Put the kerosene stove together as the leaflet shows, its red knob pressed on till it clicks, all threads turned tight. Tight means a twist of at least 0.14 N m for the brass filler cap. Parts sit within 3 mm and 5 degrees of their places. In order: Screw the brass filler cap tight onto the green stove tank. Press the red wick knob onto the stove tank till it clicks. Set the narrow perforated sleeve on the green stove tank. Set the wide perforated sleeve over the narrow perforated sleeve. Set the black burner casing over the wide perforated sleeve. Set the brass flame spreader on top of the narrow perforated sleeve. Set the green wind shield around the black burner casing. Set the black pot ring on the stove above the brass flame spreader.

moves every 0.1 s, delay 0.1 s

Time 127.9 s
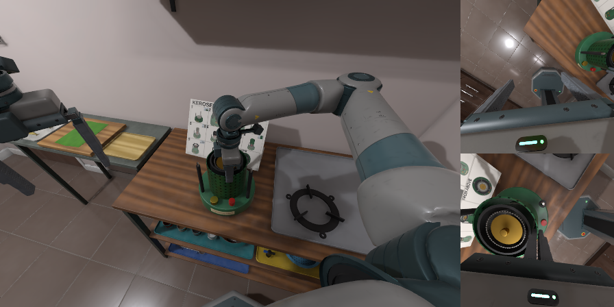C544 R499624343500600501512501401004e582553358 L412577309500600500584500554128e349529255

R501500499500500500510
R501500498500500500505
hold
hold
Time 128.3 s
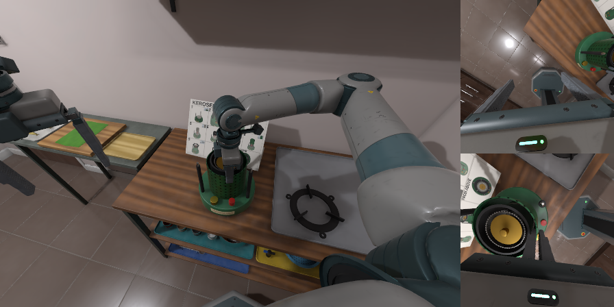C544 R499624343500600501512501401007e583553358 L412577309500600500584500554128e349529256

hold
R500499499
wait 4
R501493499
R501485499
R503471499500499500500
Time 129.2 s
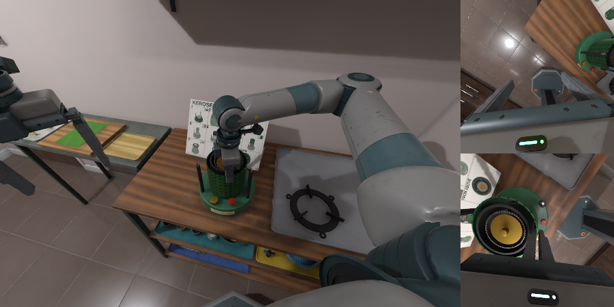C544 R499624343500600501512501401007e582553358 L412577309500600500584500554128e349529255

R506461500500497500500
R518458502500492500500
R532461505500486500500e533480488
R547472508500480499500e549486482
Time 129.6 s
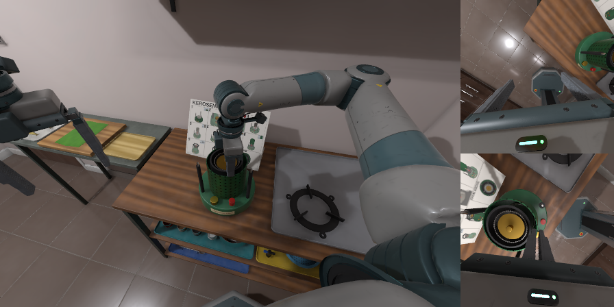C544 R501614343500600501516501401007e585547357 L412577309500600500584500554128e349529255

R557483510500477499500
R562497510500475499500
R564508510500474500508
R563520508499474499500
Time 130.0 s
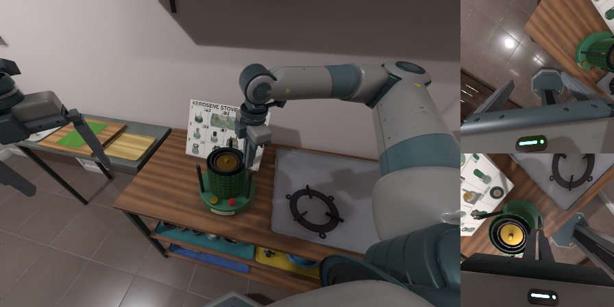C544 R517607346500600501539501408007e602545350 L412577309500600500584500554128e349529255

R561530506499474499511
R559537505500474499500
R557540503500474499506e549517459
R557540503500474500500e546513457
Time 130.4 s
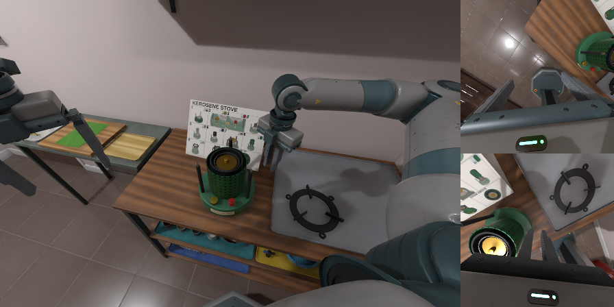C544 R537616349500600500564501423020e621552338 L412577309500600500584500554128e349529255

R557540503500475500504
R558540503500475500500
R559541504500474499500
R559541504500474499500
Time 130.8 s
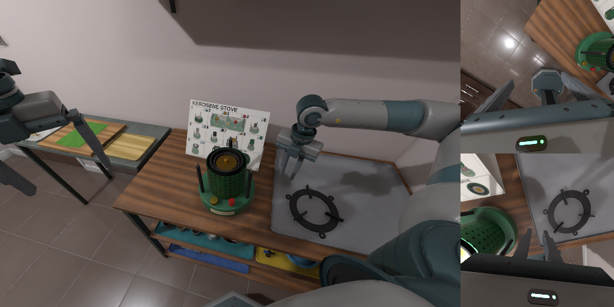C544 R555630351499600500583501444030e636556323 L412577309500600500584500554128e349529256

R559542504500474499500
R557540504501474500500
R555538504501475500500
R549538503501477500500
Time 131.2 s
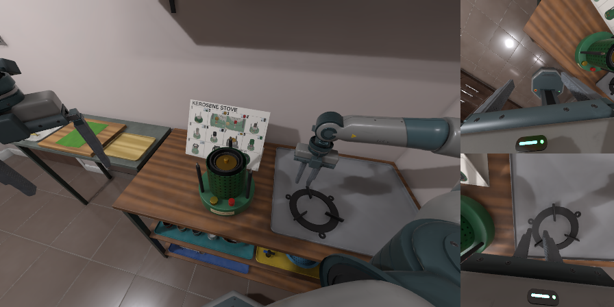C544 R574644353500600499596500471030e646558310 L412577309500600500584500554128e349529256

R541538503501480499500
R527533502501486499500
R515526501
R506515500
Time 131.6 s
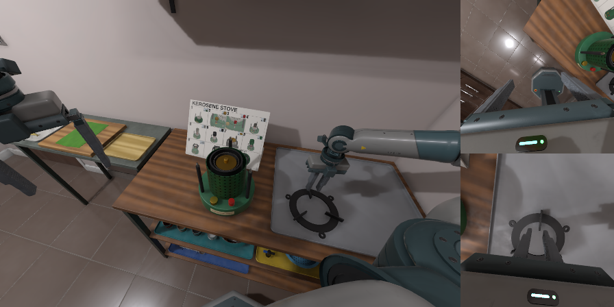C544 R588656354500600499600500494030e649558303 L412577309500600500584500554128e348529256

R502507499500499500500
hold
hold
hold
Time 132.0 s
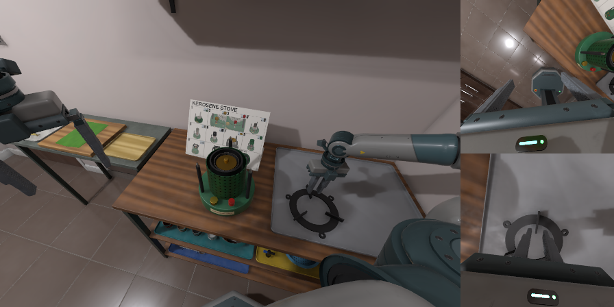C544 R590660354500600499600500496030e649559303 L412577309500600500584500554128e349529256

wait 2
R498498499
hold
R498498499
hold
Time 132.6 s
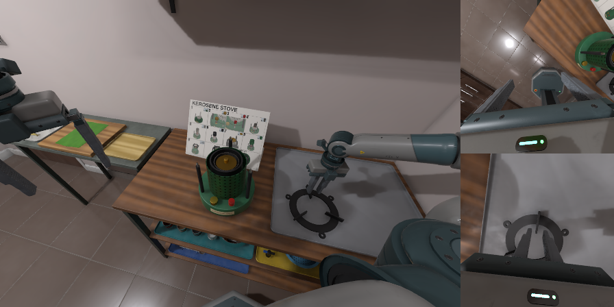C544 R590660354500600499600500496030e649559303 L412577309500600500584500554128e349529256

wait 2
R499503499
R499509499500500500490
R499518499
R498525499
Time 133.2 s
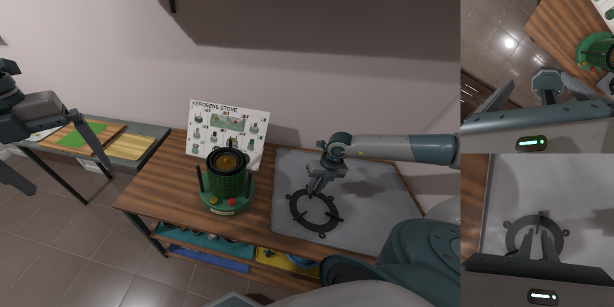C544 R590662354500600499600500496020e649559304 L412577309500600500584500554128e349529256

R498524499
R499518499
R500510499
R500505498501500500500
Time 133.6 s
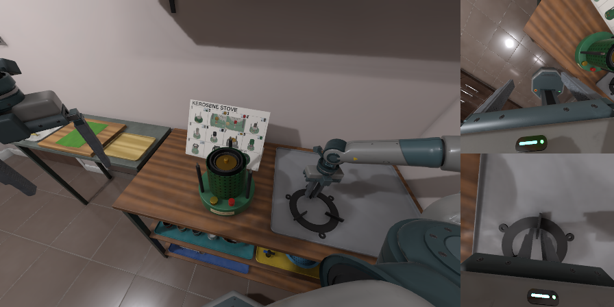C544 R589669354500600499600500496020e647561307 L412577309500600500584500554128e349529256

R500502498
hold
hold
R499499499500500500480
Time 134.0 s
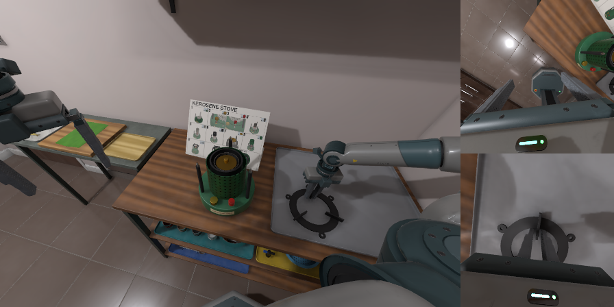C544 R589671354500600500600500496020e647561307 L412577309500600500584500554128e349529256

hold
hold
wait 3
R499493499
R499485500
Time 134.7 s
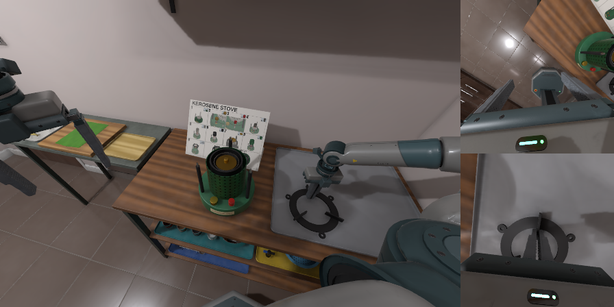C544 R589671354500600500600500496006e647561307 L412577309500600500584500554128e348529256

R495471502500503500500
R490458504500505500500
R482446507499510500500
R475439511499515500500
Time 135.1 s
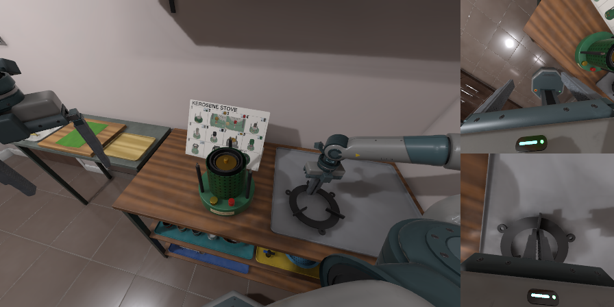C544 R587662355500600500600500493006e648560305 L412577309500600500584500554128e348529256

R468437512499518500500
R465437512500518500500e487493523
R464437510500518500500e485492526
R465436509500517500500e483489528
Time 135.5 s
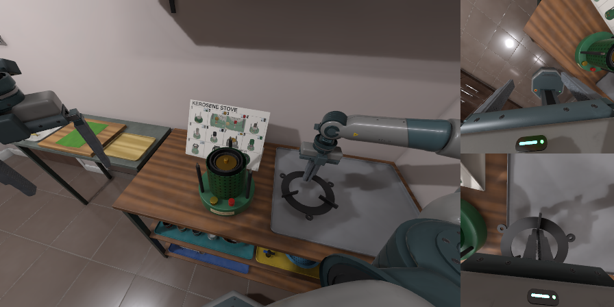C544 R578642359500600500596500474006e646559309 L412577309500600500584500554128e348530255

R466436508499517500500
R466435509499517500500
R463437510500518500500
R459440510500519500500
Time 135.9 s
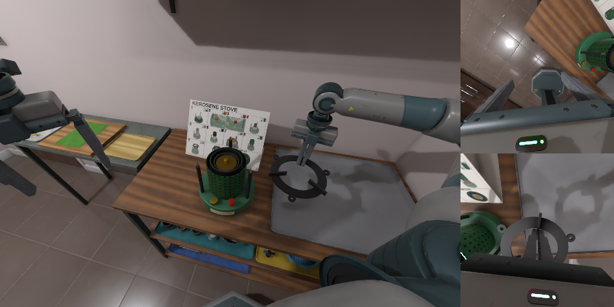C544 R567622363500600500589500455006e641555317 L412577309500600500584500554128e349529256

R451447508500520500500
R445455506499521500500e458480543
R438467504500522500500
R433477503500522501500
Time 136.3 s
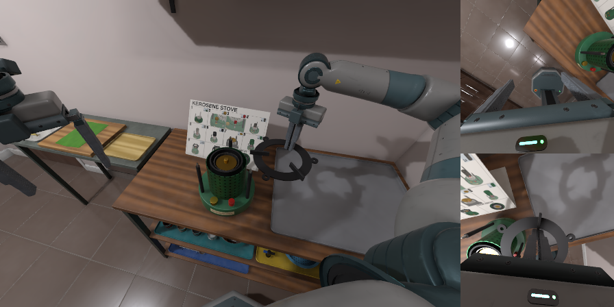C544 R551606366500600500576500436006e630550330 L412577309500600500584500554128e349529255

R430486501500522501500
R428491500500522501500
R429493500500522501500
R432495500500522501500
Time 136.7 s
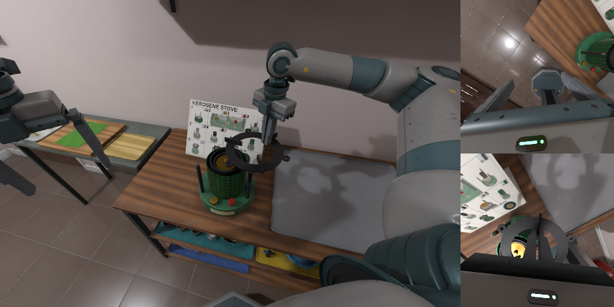C544 R529601367501600500557500418006e613545343 L412577309500600500584500554128e349529255

R443502500500519501500e449496525
R456511499500515501500e461501518
R474517498500509501500e478505510
R488518498
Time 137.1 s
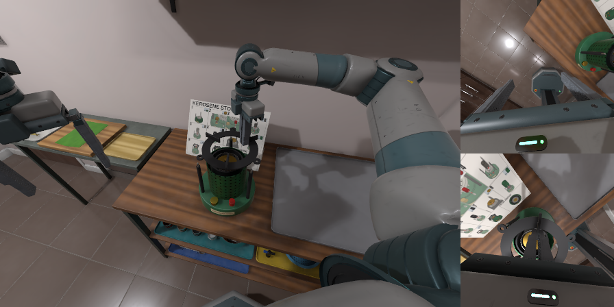C544 R511603367501600500539500408006e596543353 L412577309500600500584500554128e349529255

R497514499
R500509499
R500504499
hold
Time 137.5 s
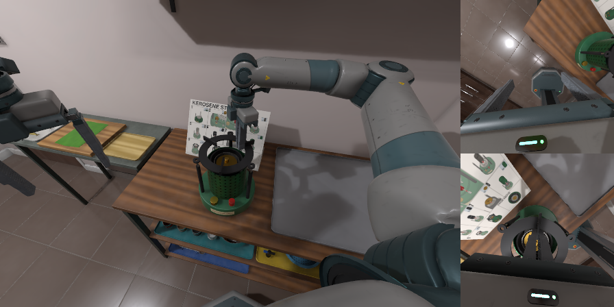C544 R509608367501600500537500407006e593545354 L412577308500600500584500554128e349529255

hold
R500498499499500502500
hold
hold
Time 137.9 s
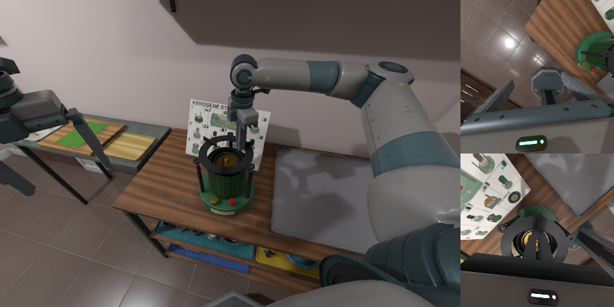C544 R509609367500600500537500407006e593546354 L412577309500600500584500554128e349529255

hold
hold
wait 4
R500500498
R501503498500501501500
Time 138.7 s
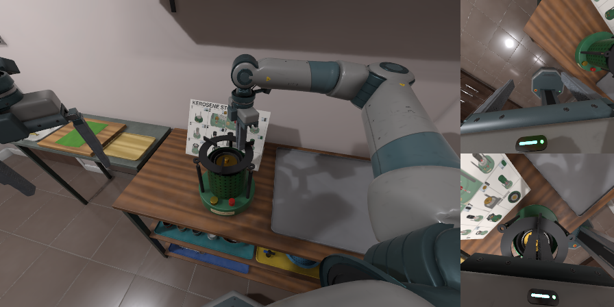C544 R509609368500600500537500407006e593546354 L412577309500600500584500554128e349529255

R501506498
R501508499
R500509499
R500509499
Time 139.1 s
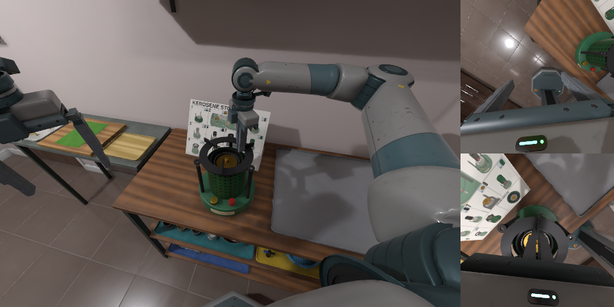C544 R510611367499600500536500407006e594547354 L412577309500600500584500554128e349529255

R500509499
R500507499
R500504499
hold
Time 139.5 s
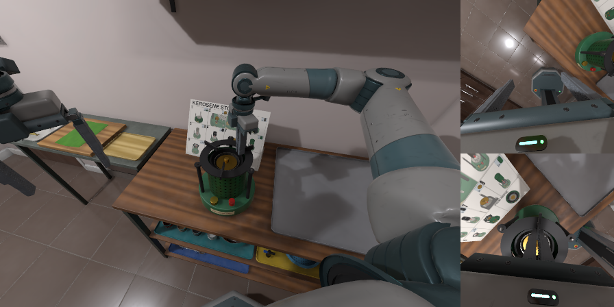C544 R510615368500600500536500407006e594549354 L412577309500600500584500554128e349529255

hold
R500499498
hold
hold
R500499499500500499512
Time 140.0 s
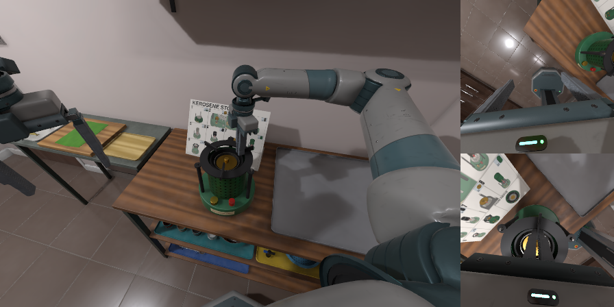C544 R510615368499600500536500407006e594549354 L412577309500600500584500554128e349529255

hold
hold
hold
hold
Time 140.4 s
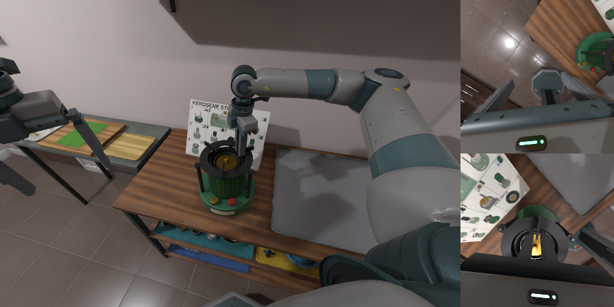C544 R509615368500600500536500407018e593549354 L412577309500600500584500554128e349529255

hold
hold
hold
R501500498
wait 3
R501494499
R501486499
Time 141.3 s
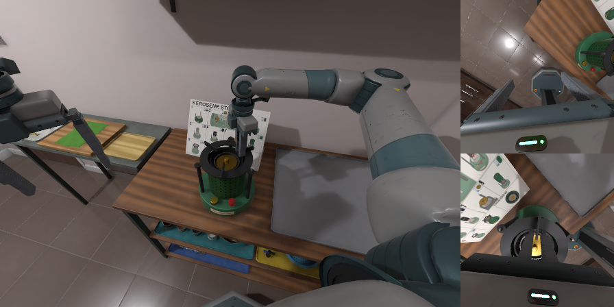C544 R510615367500600500536500407018e594549354 L412577309500600500584500554128e349529255

R500473497
R498463492500500500523
R492460479
R486464463500500500530e487479503
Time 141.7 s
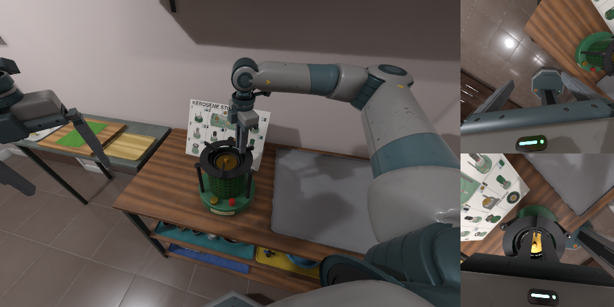C544 R510609367500600500536500407036e594546354 L412577309500600500584500554128e349529255

R481471449e483478504
R478477442500500500518
R479481442
R481485447499500500507
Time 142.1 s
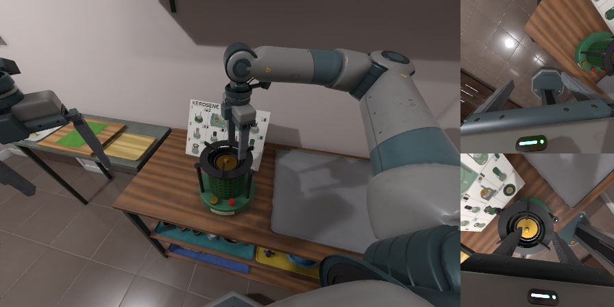C544 R504599353500600501536501407084e589539355 L412577309500600500584500554128e349529255

R486489459
R490492471
R495495483
hold
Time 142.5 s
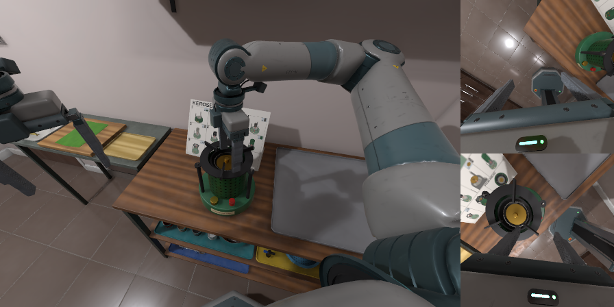C544 R499595339500600500536500407091e582535356 L412577309500600500584500554128e349529256

R500499496
hold
hold
hold
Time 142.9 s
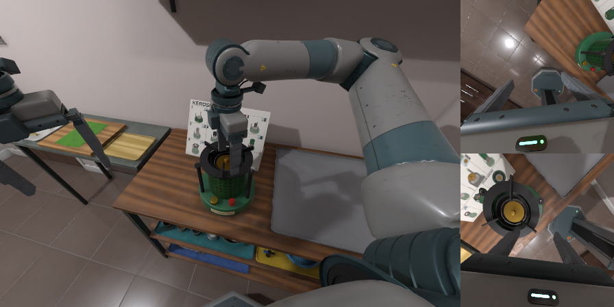C544 R498594337500600500536500407091e581535356 L412577309500600500584500554128e349529255

hold
hold
hold
hold
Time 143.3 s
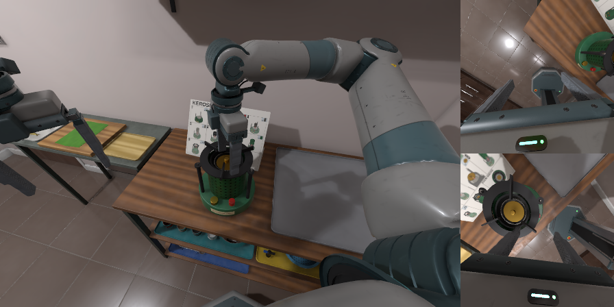C544 R498594337500600500536500407091e581535356 L412577309500600500584500554128e349529255

hold
hold
hold
hold
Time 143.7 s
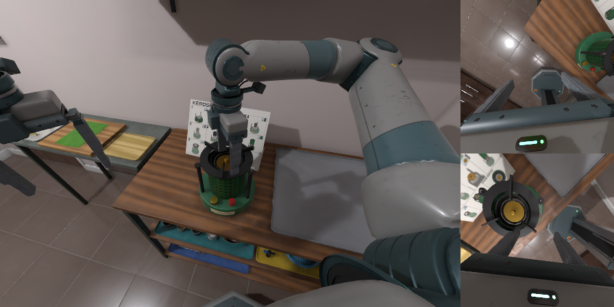C544 R498594337500600500536500407091e581535356 L412577309500600500584500554128e349529255

done
